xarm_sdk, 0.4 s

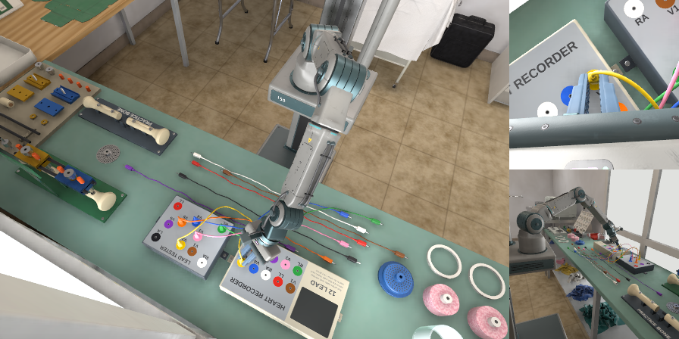R 764 113 86, 47 -26 -84, -47 -88 0, 12. Base. Camera 951 207 958, -46 -21 -86, -49 87 5
arm.set_servo_cartesian([763.8, 113.2, 86.3, 179.7, -32.6, -27.7])
arm.set_gripper_position(92)
base.move(0.0, 0.0, 0.0)

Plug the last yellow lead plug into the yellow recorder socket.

arm.set_servo_cartesian([763.8, 113.3, 86.1, 179.6, -32.7, -27.7])
arm.set_gripper_position(208)
